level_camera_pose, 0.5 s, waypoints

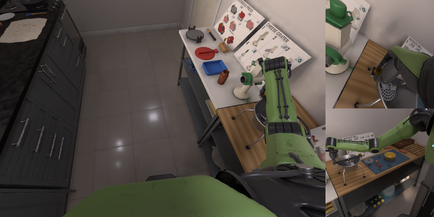R 545 561 437, 0 100 0, 100 0 3, 16, tips 17 25 124, 15 68 125, 7 45 69, -11 42 62. Base. Camera 1633, 0 85 52, 100 0 0
R636640359500600500600500503016t500500500i500500500m500500500r500500500 B500500500

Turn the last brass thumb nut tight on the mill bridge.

R637640359500600500600500503018t499499500i501502500m499500502r501499504
